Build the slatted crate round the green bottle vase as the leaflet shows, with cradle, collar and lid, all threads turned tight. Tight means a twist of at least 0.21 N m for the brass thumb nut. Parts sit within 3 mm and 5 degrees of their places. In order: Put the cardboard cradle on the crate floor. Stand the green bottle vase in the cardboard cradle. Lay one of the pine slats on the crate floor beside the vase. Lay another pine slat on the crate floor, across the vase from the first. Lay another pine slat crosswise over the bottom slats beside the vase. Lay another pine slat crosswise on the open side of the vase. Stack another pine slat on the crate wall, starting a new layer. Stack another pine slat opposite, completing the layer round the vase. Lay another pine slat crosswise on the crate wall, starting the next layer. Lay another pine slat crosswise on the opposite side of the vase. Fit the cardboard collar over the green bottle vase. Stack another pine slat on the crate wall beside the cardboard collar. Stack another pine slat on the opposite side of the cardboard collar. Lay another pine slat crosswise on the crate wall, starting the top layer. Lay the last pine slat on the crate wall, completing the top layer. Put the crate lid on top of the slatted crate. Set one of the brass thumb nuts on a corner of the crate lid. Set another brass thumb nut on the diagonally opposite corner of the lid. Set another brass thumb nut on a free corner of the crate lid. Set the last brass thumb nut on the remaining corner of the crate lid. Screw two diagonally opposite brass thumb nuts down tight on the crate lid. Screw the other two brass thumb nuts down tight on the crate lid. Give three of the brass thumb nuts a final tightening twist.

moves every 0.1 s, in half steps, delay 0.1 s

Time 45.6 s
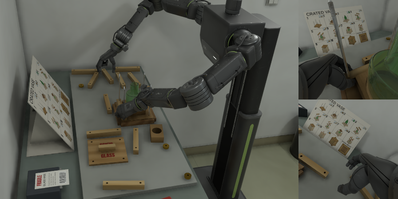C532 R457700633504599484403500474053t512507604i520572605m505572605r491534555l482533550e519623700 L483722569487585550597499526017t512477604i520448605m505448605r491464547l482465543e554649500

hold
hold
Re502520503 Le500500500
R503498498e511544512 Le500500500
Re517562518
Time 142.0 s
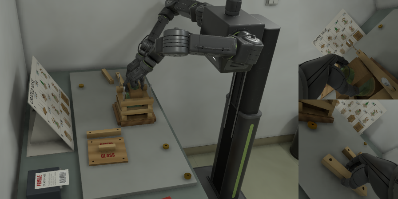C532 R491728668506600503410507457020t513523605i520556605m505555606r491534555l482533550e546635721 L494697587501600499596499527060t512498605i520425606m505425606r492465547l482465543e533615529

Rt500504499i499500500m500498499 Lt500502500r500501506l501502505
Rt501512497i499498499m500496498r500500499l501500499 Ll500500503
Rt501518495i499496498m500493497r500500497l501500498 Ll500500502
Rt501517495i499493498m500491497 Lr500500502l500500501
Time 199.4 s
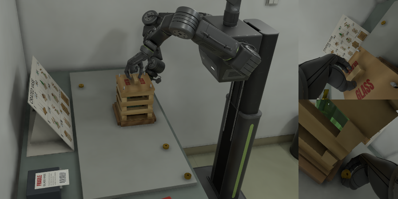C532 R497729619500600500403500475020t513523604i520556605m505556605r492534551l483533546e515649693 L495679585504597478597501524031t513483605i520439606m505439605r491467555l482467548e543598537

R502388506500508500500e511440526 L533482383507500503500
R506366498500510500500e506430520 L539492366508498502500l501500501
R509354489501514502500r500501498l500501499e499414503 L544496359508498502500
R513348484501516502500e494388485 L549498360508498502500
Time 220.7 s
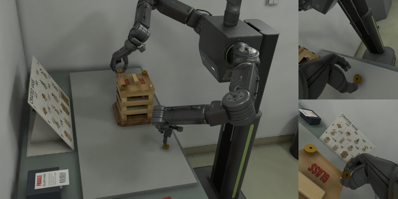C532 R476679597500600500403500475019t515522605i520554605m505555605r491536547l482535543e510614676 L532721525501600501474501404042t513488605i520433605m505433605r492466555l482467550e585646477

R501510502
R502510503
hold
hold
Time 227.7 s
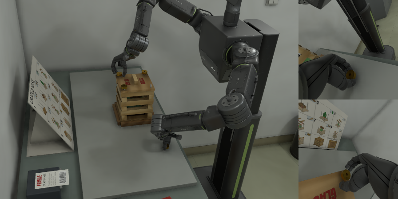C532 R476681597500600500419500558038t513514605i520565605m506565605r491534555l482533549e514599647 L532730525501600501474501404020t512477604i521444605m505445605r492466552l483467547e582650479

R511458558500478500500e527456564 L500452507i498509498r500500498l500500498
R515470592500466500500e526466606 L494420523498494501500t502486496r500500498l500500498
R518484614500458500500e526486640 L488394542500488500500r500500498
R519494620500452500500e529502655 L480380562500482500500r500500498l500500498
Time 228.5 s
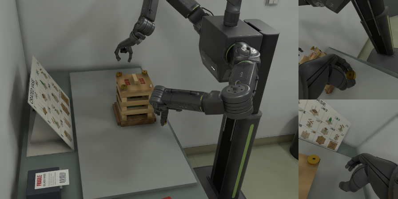C532 R480676624499600500402499518038t513514605i520565605m506565605r491534556l482533550e523598685 L527701539500600500488500401019t513477604i520444606m505446605r492466548l482467544e581639478

R511508551500448500500e532592621 L470378591502474499500
R510508546500448500500e537592608 L467390598502472499500
R507506542500450500500e542586593 L464404607501468502500
R506504537500458500500e540570572 L461434619501464502500
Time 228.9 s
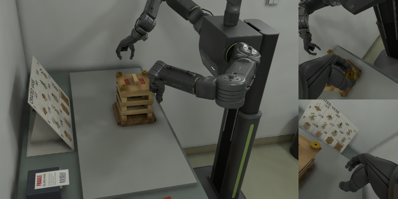C532 R482677631500600500400500490038t513514605i520565605m506565605r491534556l482533550e528612703 L521684554501600500503500400019t512477604i520444605m505446605r492465548l482466543e573631482

R505504528498466501500e533556552 L458460626501462502500
R505502518498478501500 L462482614503466501500r499499499l500499499
L468492592503474501500
L482498558503482501500
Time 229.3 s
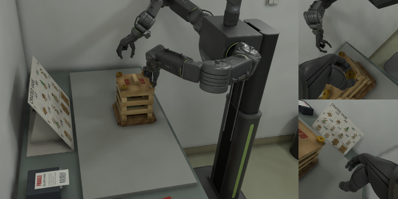C532 R482678635500600500403500476038t513514605i520565605m506565605r491534556l482533550e533619711 L515679572501600500521500402019t512477604i520444605m505446605r491465547l482465543e561624490

R503498498
hold
hold
L502500499
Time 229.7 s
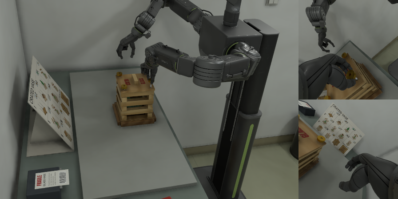C532 R482678635500600499403499475038t513514605i520565605m506565605r491534556l482533550e533620711 L513679576500600501525500403019t512477604i520444605m505446605r491465547l481465543e559623492

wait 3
L503500498
hold
L503500498
hold
hold
L502504496t503485496r500499500
L501510494
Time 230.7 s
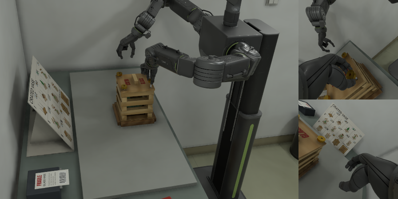C532 R482678635500600499403499475038t513514605i520565605m506565605r491534556l482533550e533620711 L513679576500600501525501403019t512477604i520444605m505446605r491465547l481465543e559623492

L502516496
L502518496
hold
hold
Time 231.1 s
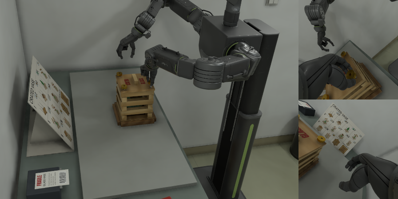C532 R482678635500600499403499475038t513514605i520565605m506565605r491534556l482533550e533620711 L513681575500600501525501403019t513477604i520444605m505446605r491464547l481465543e559625492

hold
hold
L502500499
L503494501
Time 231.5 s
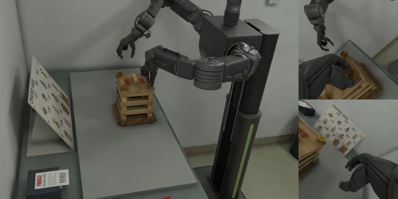C532 R482678635500600499403499475038t513514605i520565605m506565605r491534556l482533550e533620711 L513681575500600501525501403019t513477604i520444605m505446604r491464547l482465543e559625492

L503492501
L501492502
L501496502
hold
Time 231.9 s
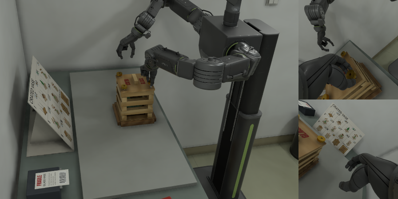C532 R482678635500600499403500475038t513514605i520565605m506565605r491534556l482533550e533620711 L513680575500600501525501403019t513477604i520444605m505446605r491464547l481465543e559624492

L503506501
L503510501e495498506
L503510501
hold
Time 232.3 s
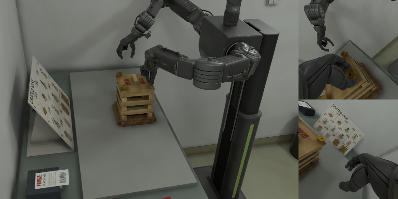C532 R482678635500600499403499475038t513514605i520565605m506565605r491534556l482533550e533620711 L513681575500600501525501403019t513477604i520444605m505446605r491464547l481465543e558624492

hold
hold
L503492498
L502488499
L502486499
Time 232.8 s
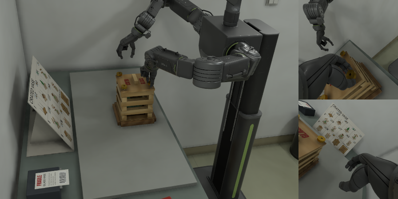C532 R482678635500600499403499475038t513514605i520565605m506565605r491534556l482533550e533620711 L513682575500600501525501403019t513477604i520444605m505446605r491464547l482465543e559624492

hold
hold
L502500499
L502506499
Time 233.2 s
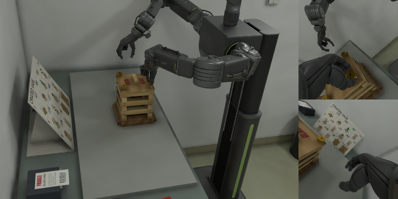C532 R482678635500600499403499475038t513514605i520565605m506565605r491534556l482533550e533620711 L513680575500600501525501403019t513477604i520444605m505446605r491464547l481465543e559623492

L503510498
L504510499t501485496m500504499
hold
hold
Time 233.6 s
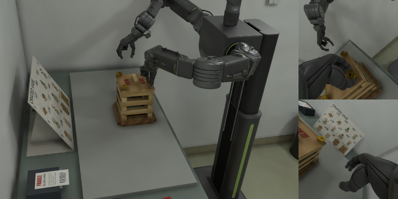C532 R482678635500600499403499475038t513514605i520565605m506565605r491534556l482533550e533620711 L513682575500600501525501403019t513477604i520444605m505446605r491464547l482465543e558624492

L502500499
hold
hold
L502504499
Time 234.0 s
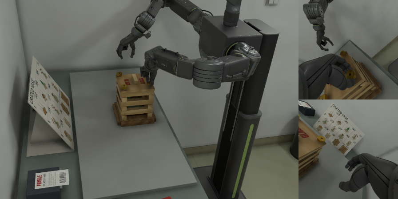C532 R482678635500600499403499475038t513514605i520565605m506565605r491534556l482533550e533620711 L513682575500600501525501403019t513477604i520444605m505446605r491464547l481465543e558624492

L502508499
L503510501
L503508501500506500500
L503504501500530500500
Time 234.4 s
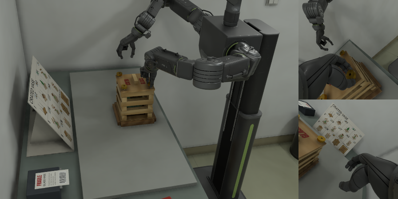C532 R482678635500600499403499475038t513514605i520565605m506565605r491534556l482533550e533620711 L513683575500600501525501403019t513477604i520444605m505446605r491464547l482465543e558625492

L502500499498558501500
L502500499498590501500e458542531
L502500499500610500500t501486496i498511497m500505498
L502500499502614499500
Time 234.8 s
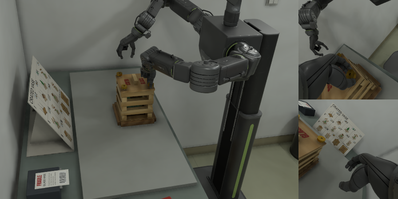C532 R482678635500600499403499475038t513514605i520565605m506565605r491534556l482533550e533620711 L513684575500600499494499400019t514476604i520443605m505446605r491464547l481465543e553631496

L502500499502604499500e443520561
L502500499502574499500
hold
L503500498500518500500
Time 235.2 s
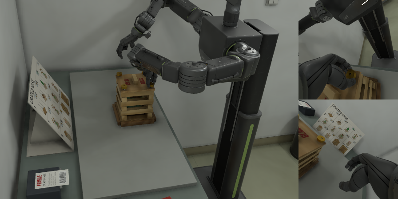C532 R482678635500600499403499475038t513514605i520565605m506565605r491534556l482533550e533620711 L513684576500600500446500416019t514476604i520443605m505446605r491464547l482465543e546633503

hold
hold
hold
R503494493500492500500 Lt500490497i499509498m500504499
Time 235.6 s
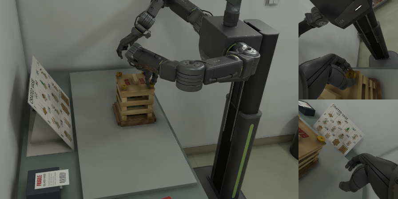C532 R482678635500600499403499475038t513514605i520565605m506565605r491534556l482533550e533620711 L513684576501600500442501419019t514476604i520443605m505446605r491464547l482465543e546633504

R501488487500484500500 L502498496t500497499i500503499m500501499
R500480478500472500500e494508499 L502484496t500501500i500499500m500499500e501478504
R497474471501462502500e492514498 L502466496t500501500i500499500m500499500e502460503
R498472465500454500500e491516497 L503440498500496500500t500502500i500499500m500499500e506446501
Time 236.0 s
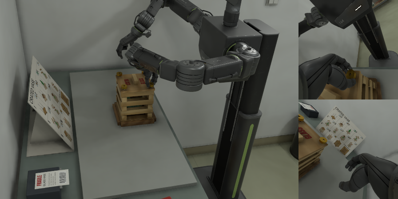C532 R482676633500600500406500466038t513514605i520565605m506565605r491534556l482533550e532621711 L513683576501600500442500419022t513477604i521441606m505444605r491464547l482465543e546631504

R497468463500450500500 L504416499500490500500t500503500i500498500m500498500e514446495
R498468462500448500500 L507394500500480500500t500506500i500495500m500494500r500501502l500501502e520444491
R498466462498446501500 L507378500500474500500t500507500i499495500m500492500r500502503l500501503e525440490
R498466462498446501500 L507372500500470500500t499506500r500502506l501502505e528438491
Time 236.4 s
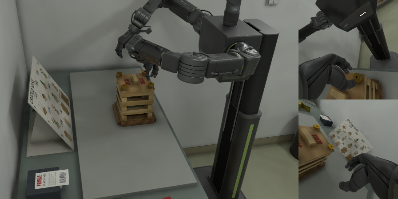C532 R481672628500600500418500443038t513514605i520565605m506565605r491534556l482533550e531621710 L513670575500600500447500415030t513482604i520438606m505440605r491465548l481466544e549622503

R496466462498448501500 L507374500500468500500l500500503e529440492
R496466462498448501500 L507392500502472499500l500500503e524450496
R496468462498448501500 L506416501502478499500r500500502e519460499
R497466461498448501500 L504448499
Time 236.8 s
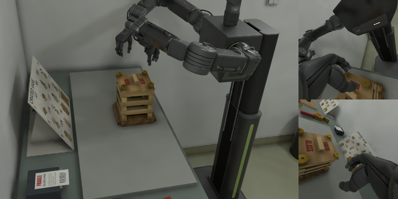C532 R480667622500600500438500422038t513514605i520565605m506565605r491534556l482533550e528619707 L514651576500600500461500408038t513486604i520436606m505435605r491466553l481466548e553613502

R497468461498446501500 Lr500500502l501500501
R498468462500446500500
R497468461500446500500 L503496501
R498466462500448500500 Ll500501501
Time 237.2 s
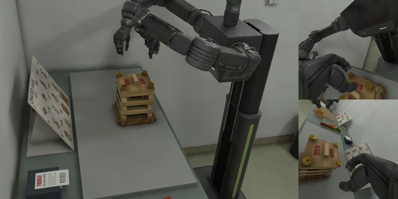C532 R479662616500600500462500407038t513514605i520565605m506565605r491534556l482533550e524618702 L514647576501600500465501406038t513486604i520436606m505435605r491466555l482466549e554611502

R497466461498448501500
R498466462498448501500
R498468462498448501500
R497468463500448500500e463496443
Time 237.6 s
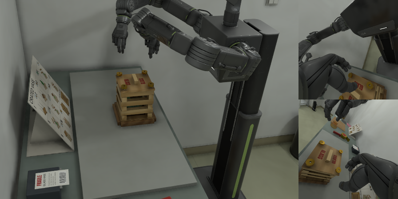C532 R478657610500600500490500401038t513514605i520565605m506565605r491534556l482533550e518618695 L514647576501600500465501406038t513486604i520436606m505435605r491466555l482467550e554611502

R496468462499446498500e466488436
R497468461499446498500e468484432
R497466461498446501500
R498466462498448501500
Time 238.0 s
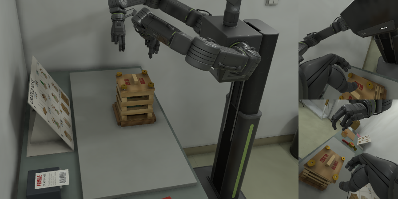C532 R477652605501600500518500402038t513514605i520565605m506565605r491534556l482533550e513616685 L514647576501600500465501406038t513486604i520436606m505435605r491466555l482467550e554611502

R500468464498450501500
R500474468500458500500e478490433
R500480476500466500500e485484443
R500486486e493482461
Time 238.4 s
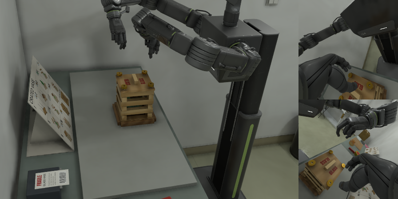C532 R477648599501600499543499410038t513514605i520565605m506565605r491534556l482533550e510615675 L514647576501600500465501406038t513486604i520436606m505435605r491466555l482467550e554611502

hold
hold
R503498501
hold
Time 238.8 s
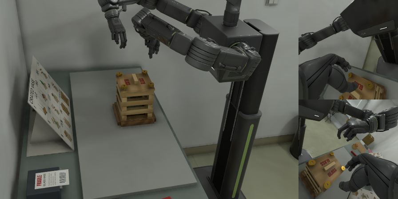C532 R477646598501600499549499413038t513514605i520565605m506565605r491534556l482533550e510613673 L514647576501600500465501406038t513486604i520436606m505435605r491466555l482467550e554611502

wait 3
R504498499
hold
hold
R504502499 L504502499
R504514499e498516494 L504514499e498516501
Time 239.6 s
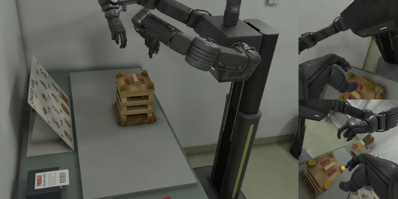C532 R477646598501600499549499413038t513514605i520565605m506565605r491534556l482533550e510613673 L514647576501600501465501406038t513486604i520436606m505435605r491466555l482467550e554611502

R504530499e498532494 L502530499e498532501
R503548501e498550494 L502548499e498550501
R502564499e497562495 L502562499e496562501
R502568499e497566495 L503566501e497566499
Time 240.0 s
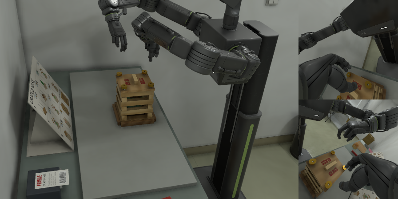C532 R477653598501600499549499413038t513514605i520565605m506565605r491534556l482533550e510619673 L514653576501600501465501406038t513486604i520436606m505435605r491466555l482467550e554617502

R503570501e496568498 L503570501e497568499
R503562501e498564497 L503564501e498564501
R503562501e498564497 L503562501e498564501
R503558501e498562494 L503558501e498562501
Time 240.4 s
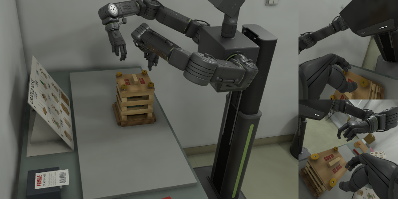C532 R477663597501600499549499413038t513514605i520565605m506565605r491534556l482533550e509629673 L514664576501600501465501406038t513486604i520436606m505435605r491466555l482467550e554627502

R503560501e498562494 L503560501e497564502
R503554501e498562494 L503556501e498562501
R503544501e500554493 L503544501e499554503
L503526501
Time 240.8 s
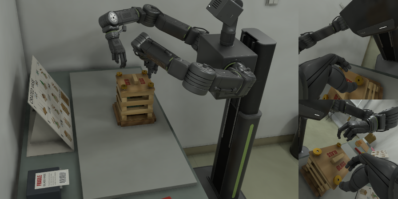C532 R477672598501600499549499413038t513514605i520565605m506565605r491534556l482533550e510639673 L514673576501600501465501406038t513486604i520436606m505435605r491466555l482467550e554637502

hold
hold
hold
hold
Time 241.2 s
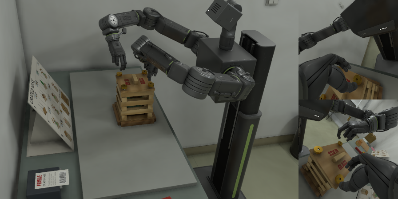C532 R477674598501600499549499413038t513514605i520565605m506565605r491534556l482533550e510641673 L514674576501600501465501406038t513486604i520436606m505435605r491466555l482467550e554639502

hold
R500520500501498502500 L500520500498500501500
R497540499 L497538499499498503500
R497554499 L497554499
R497556499501498502500 L499554498
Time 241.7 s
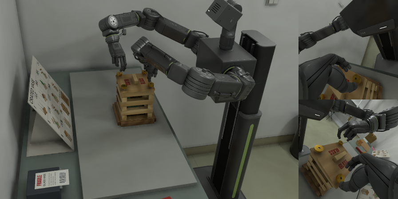C532 R476677598500600500549500413038t513514605i520565605m506565605r491534556l482533550e509643673 L514677576500600500465500406038t513486604i520436606m505435605r491466555l482467550e553641501

R502540499 L502540499
R503522501
L503508501
hold
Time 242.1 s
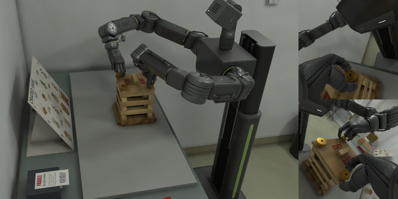C532 R476683597500600500550500413038t513514605i520565605m506565605r491534556l482533550e508645673 L513683576500600500466500406038t513486604i520436606m505435605r491466555l482467550e553643500

hold
hold
hold
Le492524498
Le488542496
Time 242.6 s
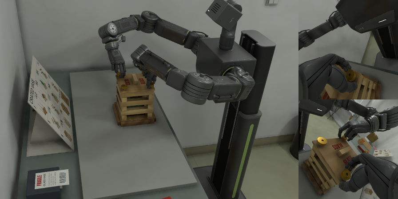C532 R476684597500600500550500413038t513514605i520565605m506565605r491534556l482533550e508645673 L513684576500600500466500406038t513486604i520436606m505435605r491466555l482467550e553644500

Le484548499
hold
hold
hold
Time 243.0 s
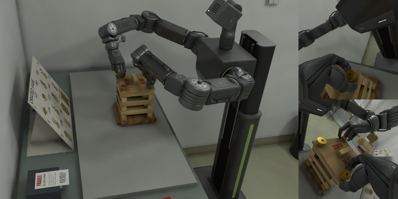C532 R476684597500600500550500413038t513514605i520565605m506565605r491534556l482533550e508645673 L513684576500600500466500406038t513486604i520436606m505435605r491466555l482467550e551649500

hold
hold
R503500501500502500500t500504500i500496500m500496500 L503500501500498500500t500497500i500503500m500503500
R503500501499504498500t500505500i500495500m500495500 L504500502500494500500t500495500m500502500
Rt500505500i500495500m500495500 L506498501500486500500t500498500e508490494
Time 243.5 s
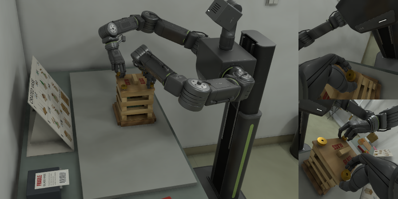C532 R476684597500600500549500413033t513517605i520562606m506562605r491534556l482533550e508645674 L513684576500600500467500406034t513484604i520438606m505437605r491466555l482467550e551650500

R504498502500506500500t500505500i500494500m500495500 L506494501500470500500t500497500i500502500m500502500
R503498501500514500500t500504500i500494500m500495500 L504492499500436500500t500501500i501500500m500501500
R503498501500530500500t500504500i500494500m500495500e511488519 L502492499500402500500t500501500e557456463
R503498501500566500500t500505500i500498500m499500500 L502494499500376500500t500501500i500499500e570436464
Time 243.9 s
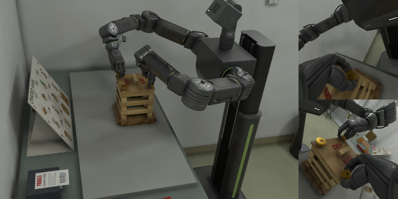C532 R476684598500600500543500410023t513521605i520556606m506557605r491534556l482533550e509645675 L513683576500600499494499400032t513483604i520439606m505438605r491466555l482467550e556646496

R503498501501604502500t500505499i500498499m500499499 L503494501500364500500
R504498502501634502500t501510497i499496498m500497498r500500498l500500498 L504496502501358502500
R503498501498646501500t502513496i499493498m500494498e561406536 L505496504502358503500
R503498501496650501500t502511497r500500497l501500498 L504496502502360503500e538386549
